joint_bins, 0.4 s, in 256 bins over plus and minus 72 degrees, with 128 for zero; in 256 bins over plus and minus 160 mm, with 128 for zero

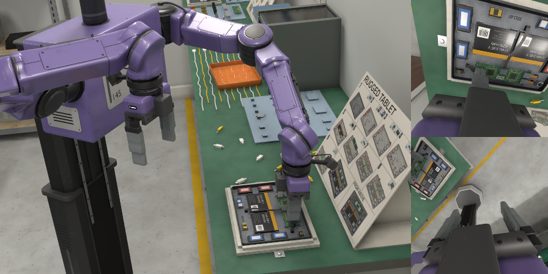R joints 153 66 48 129 -27 -110 89, 369 -248 333, 0 0 -100, 0 -100 0, 94. L joints 85 8 68 61 77 80 63, 555 19 42, -5 -3 -100, -55 83 0, 0. Torso joints 818. Base. Camera 1003 -1065 882, -47 75 -46, 87 49 -8

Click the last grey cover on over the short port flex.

128 128 128 128 128 128 128 255 126 127 127 127 127 126 129 0 128 128 128 128
